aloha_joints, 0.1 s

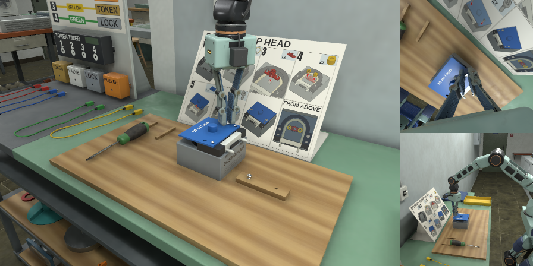R joints -4 48 -16 79 15 55 108, 616 -67 918, 0 0 -100, 83 -56 0, 9. Torso joints 377. Base. Camera 65 -375 1191, 73 51 -45, 57 -82 0
[-0.064, 0.832, -0.284, 1.382, 0.256, 0.961, 1.884, 0.07, 0.377, 0.000, 0.000, 0.000]

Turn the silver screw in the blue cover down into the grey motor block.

[-0.123, 0.856, -0.386, 1.368, 0.349, 0.982, 2.262, 0.14, 0.377, 0.000, 0.000, 0.000]
